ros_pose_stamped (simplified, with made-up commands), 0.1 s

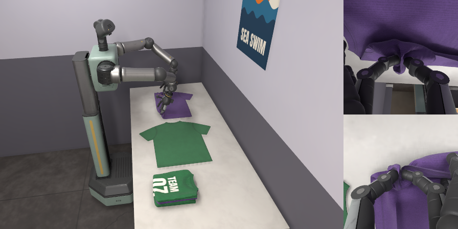R 446 -2 840, -40 1 -92, 0 100 0, 2, tips 0 -12 143, 23 78 145, 0 8 144, -23 77 145. L 501 283 862, -40 0 -92, 0 -100 0, 2, tips 0 12 144, 23 -88 140, 0 -8 145, -23 -91 139. Base. Camera 278 -1762 1939, 12 83 -54, 99 -15 -1
right_pose: {position: {x: 0.4461, y: -0.0024, z: 0.8403}, orientation: {x: -0.002, y: -0.979, z: -0.003, w: 0.203}}
right_gripper: {position: 0.0017}
right_thumb: {thumb_x: 0.0000, thumb_y: -0.0118, thumb_z: 0.1432}
right_index: {index_x: 0.0230, index_y: 0.0779, index_z: 0.1451}
right_middle: {middle_x: 0.0000, middle_y: 0.0076, middle_z: 0.1443}
right_ring: {ring_x: -0.0230, ring_y: 0.0773, ring_z: 0.1454}
left_pose: {position: {x: 0.5015, y: 0.2827, z: 0.8623}, orientation: {x: 0.979, y: 0.002, z: -0.202, w: 0.001}}
left_gripper: {position: 0.0023}
left_thumb: {thumb_x: 0.0000, thumb_y: 0.0118, thumb_z: 0.1442}
left_index: {index_x: 0.0230, index_y: -0.0879, index_z: 0.1398}
left_middle: {middle_x: 0.0000, middle_y: -0.0083, middle_z: 0.1449}
left_ring: {ring_x: -0.0230, ring_y: -0.0910, ring_z: 0.1387}
base: {forward: 0.0000, left: 0.0000, turn_left: 0.000}

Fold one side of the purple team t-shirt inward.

right_pose: {position: {x: 0.4522, y: -0.0029, z: 0.8384}, orientation: {x: -0.002, y: -0.978, z: -0.004, w: 0.208}}
right_gripper: {position: 0.0005}
right_thumb: {thumb_x: 0.0000, thumb_y: -0.0072, thumb_z: 0.1419}
right_index: {index_x: 0.0230, index_y: 0.0783, index_z: 0.1448}
right_middle: {middle_x: 0.0000, middle_y: -0.0001, middle_z: 0.1412}
right_ring: {ring_x: -0.0230, ring_y: 0.0777, ring_z: 0.1453}
left_pose: {position: {x: 0.5112, y: 0.2831, z: 0.8551}, orientation: {x: 0.978, y: 0.002, z: -0.207, w: 0.000}}
left_gripper: {position: 0.0000}
left_thumb: {thumb_x: 0.0000, thumb_y: 0.0098, thumb_z: 0.1434}
left_index: {index_x: 0.0230, index_y: -0.0870, index_z: 0.1401}
left_middle: {middle_x: 0.0000, middle_y: -0.0063, middle_z: 0.1444}
left_ring: {ring_x: -0.0230, ring_y: -0.0936, ring_z: 0.1366}
